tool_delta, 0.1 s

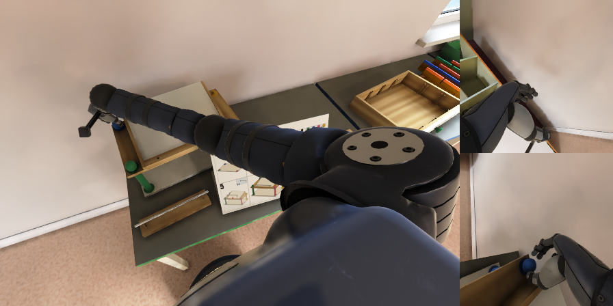R -416 545 498, 4 96 28, -91 -9 42, 35, tips 14 22 125, 24 71 126, 6 72 125, -10 41 65, -22 39 58. L -636 457 -121, -53 77 37, 63 64 -44, 78, tips 15 -1 124, 21 -93 126, 4 -93 125, -12 -94 122, -28 -95 107. Base. Head -40 56. Camera 765, 0 83 55, 100 0 0

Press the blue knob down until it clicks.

R500500499500500500492t501507500i500494500m500494500r500499501l501500501 L500500500500500500499t500500500i500500500m500501500r500500500l500500501 B500500500
